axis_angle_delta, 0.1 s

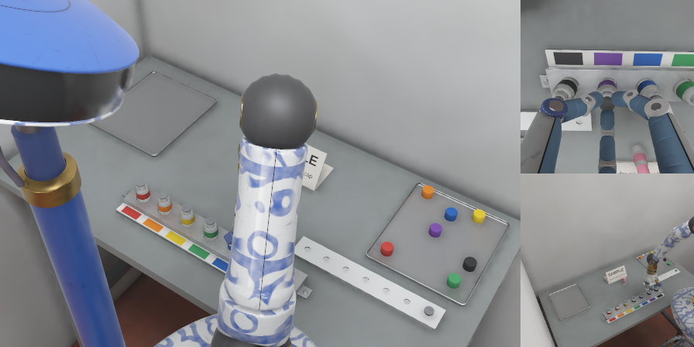R 353 181 76, 0 0 -100, 50 86 0, 13, tips 0 -14 146, 12 7 146, -13 8 146. Base. Camera -327 -278 1134, 57 39 -72, 55 -83 0

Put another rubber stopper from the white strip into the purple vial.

position: 0.0 0.0 -0.4; gripper: 0.0; thumb: 0.0 0.2 -0.1; index: -0.3 -0.1 -0.1; middle: 0.2 -0.2 -0.1
base: 0.0 0.0 0.0
